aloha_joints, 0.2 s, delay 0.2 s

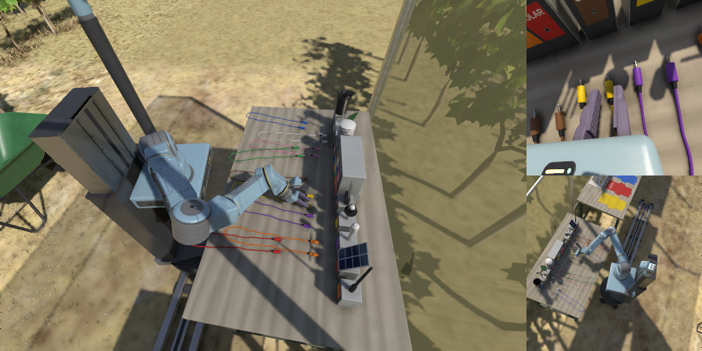R joints 64 81 71 122 54 -76 118, 610 -154 26, 74 -22 -64, -28 -96 0, 19. Torso joints 520. Camera 492 -643 812, -4 63 -77, 100 0 -6
[1.111, 1.406, 1.238, 2.127, 0.942, -1.319, 2.055, 0.27, 0.520]

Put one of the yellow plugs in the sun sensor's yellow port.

[1.106, 1.436, 1.231, 2.107, 0.921, -1.317, 2.043, 0.27, 0.520]
